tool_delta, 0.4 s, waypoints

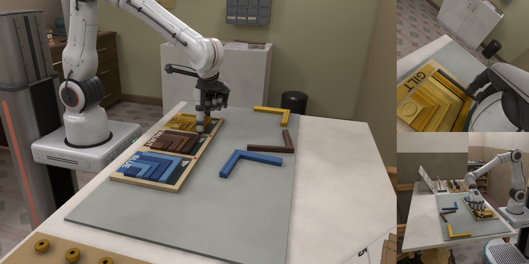R 22 431 1020, -3 100 -1, 22 1 98, 77, tips 21 0 177, 21 132 179, 9 64 89, -14 61 79, -31 59 72. Base. Camera 472, 0 42 91, 100 0 0

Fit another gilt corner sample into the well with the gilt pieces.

R503498500501500500502t500498500i500501500m500500500r500500500l501500500
